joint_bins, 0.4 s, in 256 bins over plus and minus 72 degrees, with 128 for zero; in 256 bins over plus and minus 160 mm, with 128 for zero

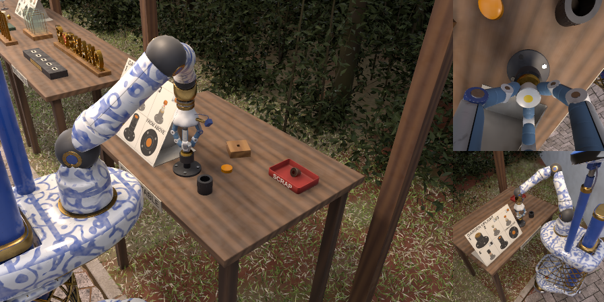R joints 39 42 66 116 -47 55 -120, 455 83 102, -1 1 -100, -99 15 1, 27, tips 0 -22 145, 18 11 145, -18 11 146. Torso joints 568. Base. Camera -229 -918 838, 56 64 -53, 76 -64 3

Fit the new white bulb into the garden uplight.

126 129 126 128 126 127 129 22 128 128 128 128 128 128 128 128 128 128 128 128 128
